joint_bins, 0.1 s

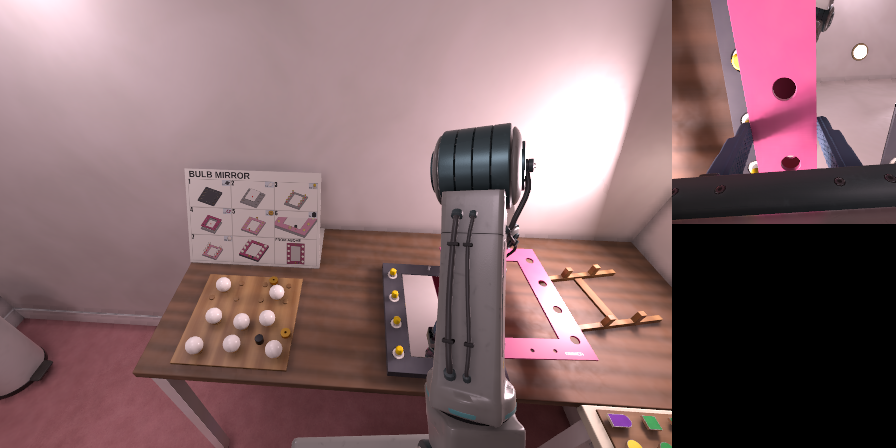R joints 3 42 -29 109 34 37 -51, 499 -207 93, 1 1 -100, 4 100 1, 64. Torso joints 523. Base. Camera 7 148 781, 75 -2 -67, -2 -100 0

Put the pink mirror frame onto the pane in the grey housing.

117 126 128 134 128 125 138 124 128 128 128 128
